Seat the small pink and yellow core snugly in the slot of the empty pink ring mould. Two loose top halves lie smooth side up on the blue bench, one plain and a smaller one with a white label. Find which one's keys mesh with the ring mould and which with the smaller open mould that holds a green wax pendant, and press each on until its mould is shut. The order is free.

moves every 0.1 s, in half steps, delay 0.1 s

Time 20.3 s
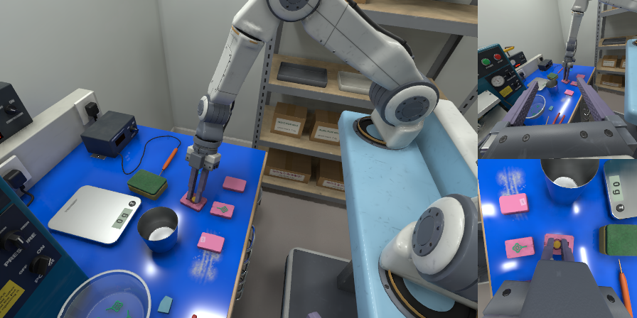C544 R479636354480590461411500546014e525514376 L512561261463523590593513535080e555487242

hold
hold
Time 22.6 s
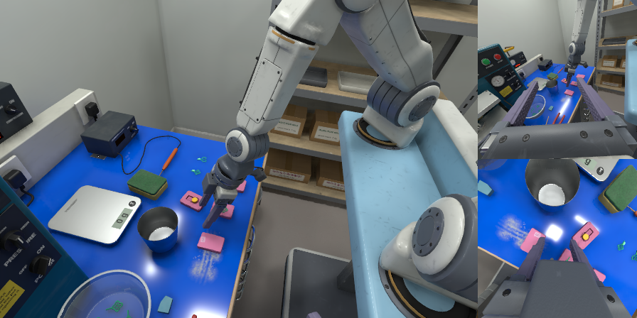C544 R489630337464593500479492597051e538503348 L512561261463523590593513535080e555487242

R516506460494546522500
R514512462493544522500
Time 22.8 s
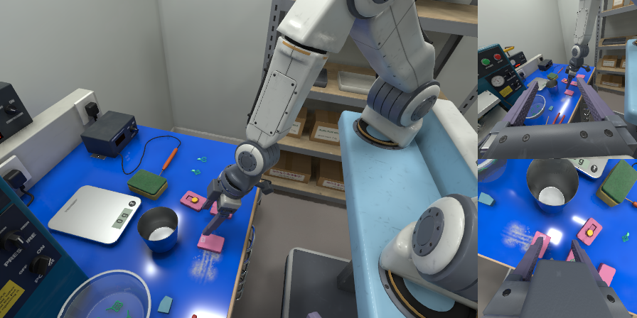C544 R490630333459591504493492599058e540503342 L512561261463523590593513535080e555487242

R513518464491540523500
R514526468492532520500
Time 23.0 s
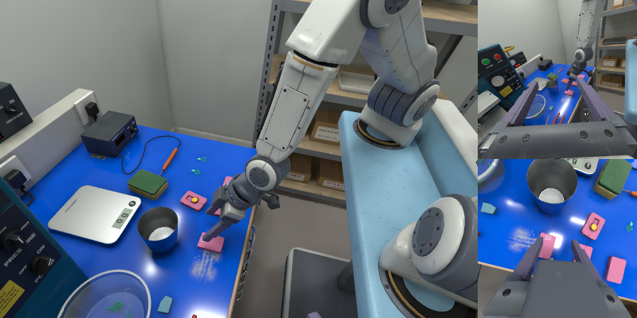C544 R491631330454588508507494600058e541505337 L512561261463523590593513535080e555487242

R512530471493522516500
R508524480496512509500
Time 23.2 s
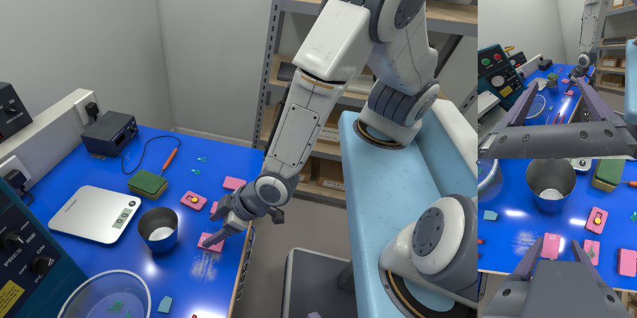C544 R492633327450586511517497598058e542508332 L512561261463523590593513535080e555487242

hold
hold
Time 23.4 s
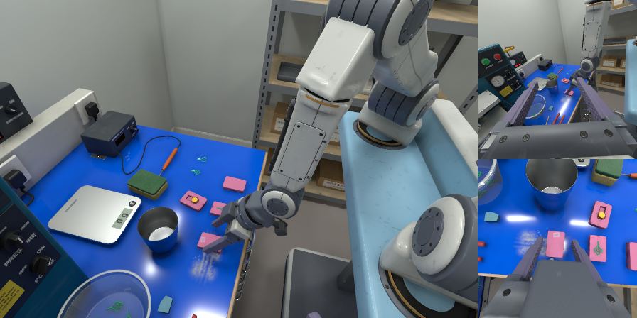C544 R493635325447584513522499598058e542511329 L512561261463523590593513535080e555487242

hold
hold
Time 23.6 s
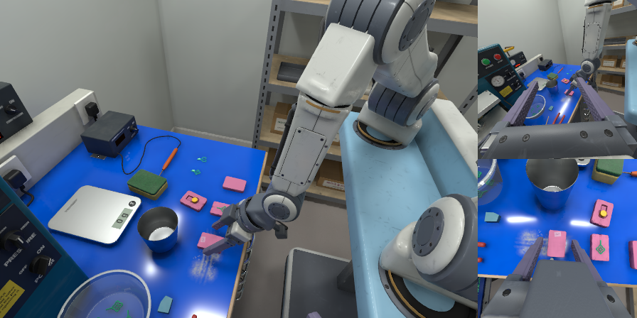C544 R493636324447584513523500597058e542511328 L512561261463523590593513535080e555487242

R500512500500502500500
R498522500
R498524500
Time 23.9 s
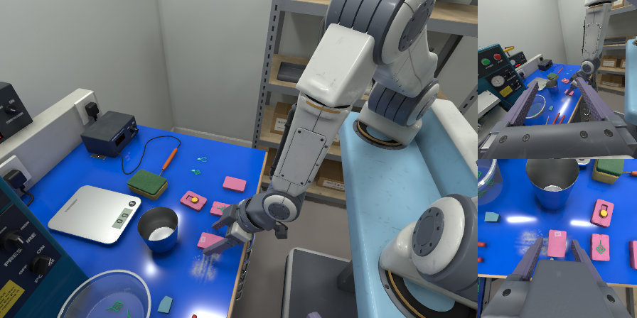C544 R493636324447584513523500597058e541512328 L512561261463523590593513535080e555487242

R496516501
R498508500
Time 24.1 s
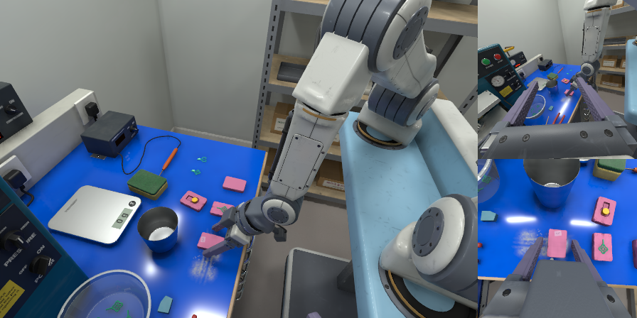C544 R493638324447584513524500597058e540514327 L512561261463523590593513535080e555487242

hold
hold
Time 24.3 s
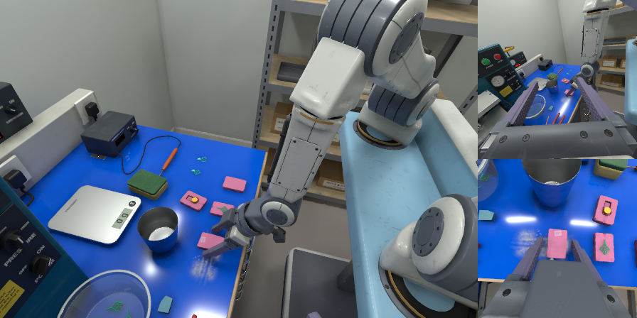C544 R493639324447584513524500597058e540515327 L512561261463523590593513535080e555487242

hold
R500500500500500500460
R500500500500500500460
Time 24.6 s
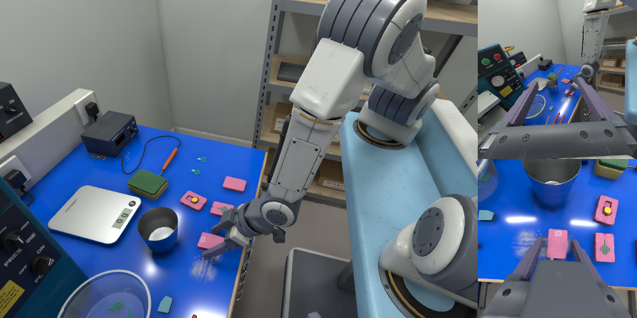C544 R493639324447584513524500597058e540515327 L512561261463523590593513535080e555487242

R500500500500500500460
R500500500500500500490
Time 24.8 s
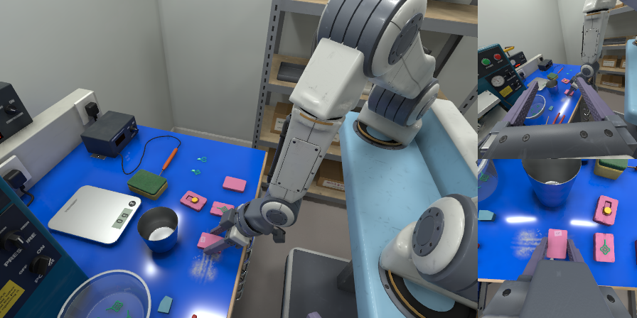C544 R493640324447584513524500597039e540515327 L512561261463523590593513535080e555487242

R500500500500500500490
R500500500500500500490
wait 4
R500472502
R502444510498498500500
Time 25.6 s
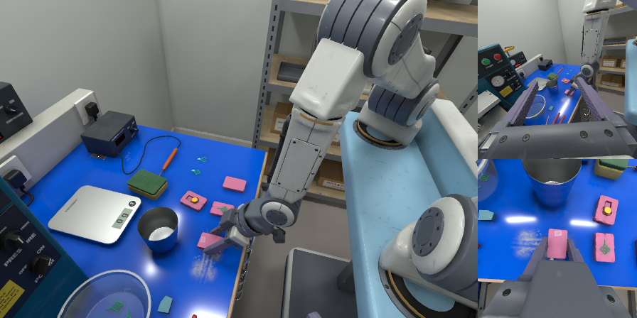C544 R493640324447584513524500597039e540515327 L512561261463523590593513535080e555487242

R508430537498498502500
R515438570501498504500
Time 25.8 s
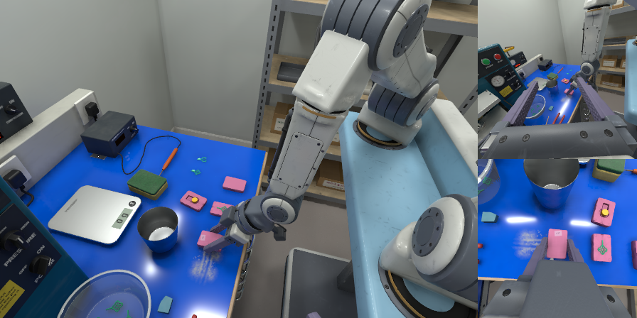C544 R493636325447584513523500597039e541511328 L512561261463523590593513535080e555487242

R522466600
R526492611502502500500
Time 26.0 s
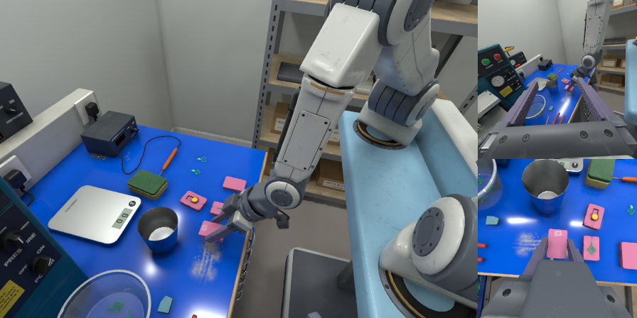C544 R494630330446583512522501597039e543506333 L512561261463523590593513535080e554487242

R524518599
R518532576499504496500
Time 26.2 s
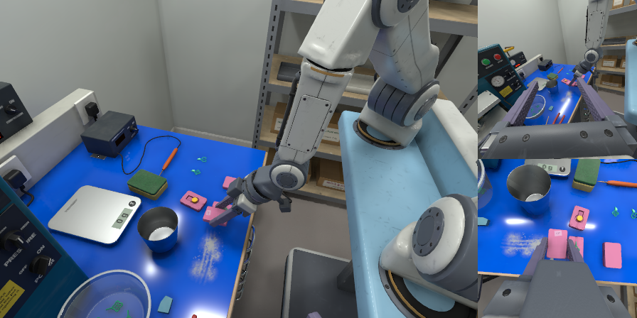C544 R496628339446583512522500597039e542503338 L512561261463523590593513535080e554487242

R512530545
R507516521
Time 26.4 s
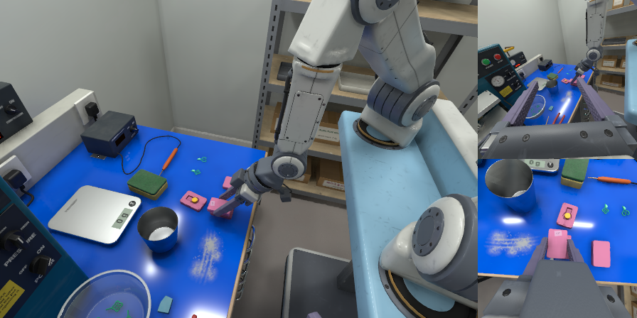C544 R498631346446583513523500597039e539505342 L512561261463523590593513535080e555487242

hold
hold
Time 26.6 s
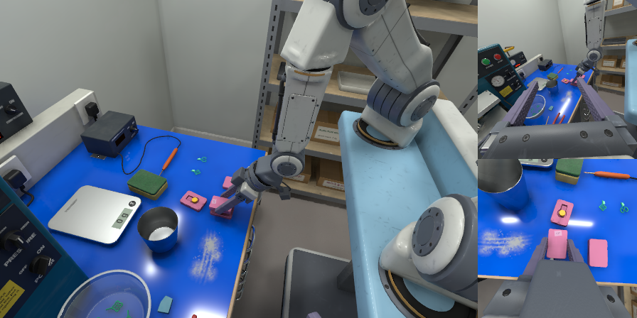C544 R498633349447584513524500597039e537506343 L512561261463523590593513535080e555487242

R500500500
hold
R500506500
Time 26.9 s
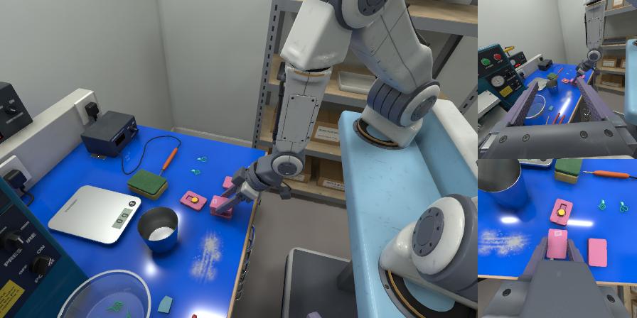C544 R498633349447584513524500597039e537506343 L512561261463523590593513535080e555487242

R500518498502498500500
R502528498
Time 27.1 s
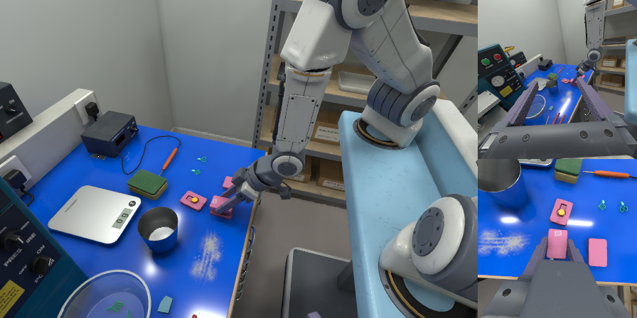C544 R498633349447584513524500597039e536506343 L512561261463523590593513535080e555487242

R502530500
R502524500
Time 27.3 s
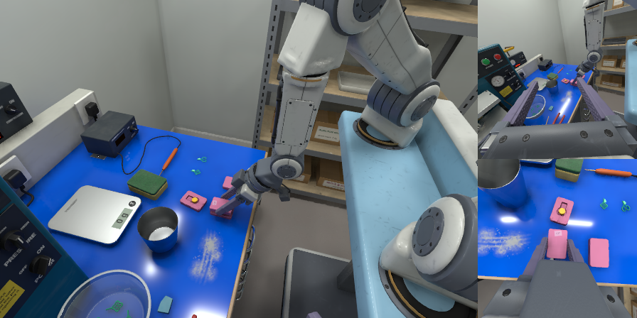C544 R498635349447584513524499597039e535509342 L512561261463523590593513535080e555487242

hold
R502512502
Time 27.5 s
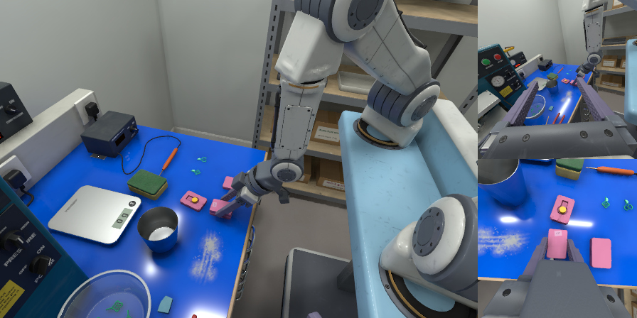C544 R498637349447584513523499597039e534510341 L512561261463523590593513535080e555487242

R502506502
R502500502
R502496502
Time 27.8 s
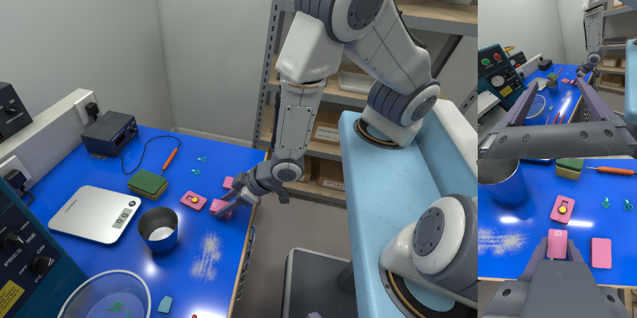C544 R498637349447584513523500597039e534510341 L512561261463523590593513535080e554487242

R502494502
R502494500500500500500
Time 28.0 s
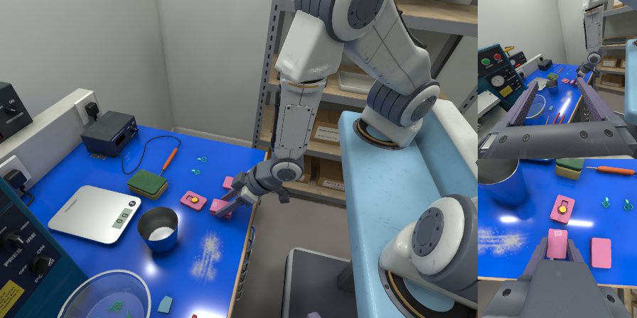C544 R499636349447584513523499597039e534510342 L512561261463523590593513535080e555487242

hold
R500498500
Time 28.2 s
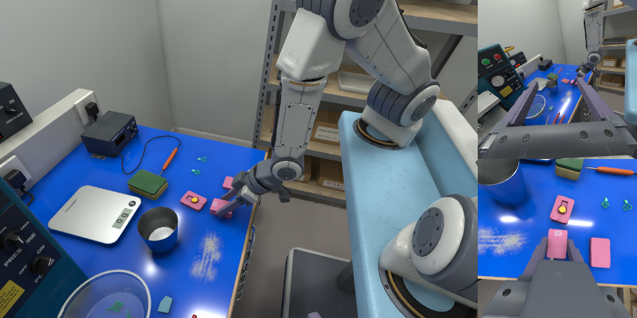C544 R499636349447584513523499597039e535509342 L512561261463523590593513535080e555487242

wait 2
R500504500
R500508500
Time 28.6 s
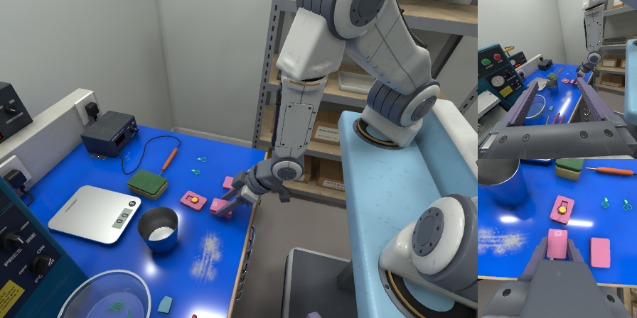C544 R499636349447584513523499597039e535509342 L512561261463523590593513535080e555487242

hold
hold
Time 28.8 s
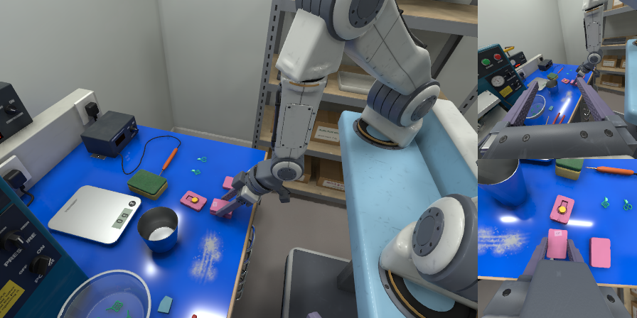C544 R499636349447584513523499597039e534510342 L512561261463523590593513535080e555487242

hold
R500502500500500500515
